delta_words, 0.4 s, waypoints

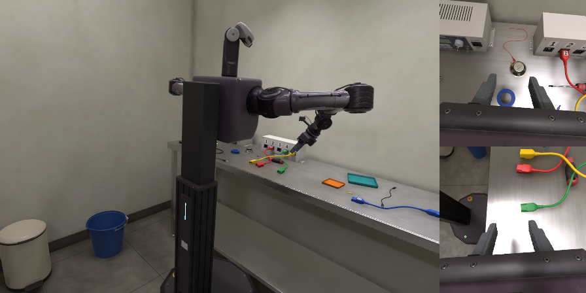R 415 341 1282, -44 82 37, 64 0 77, 51. L 158 300 1740, 46 76 45, 70 0 -72, 52. Base. Camera 506, 1 26 97, 100 -6 0

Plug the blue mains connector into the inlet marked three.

R left 1 away 1 L left 1 away 1 B500466501
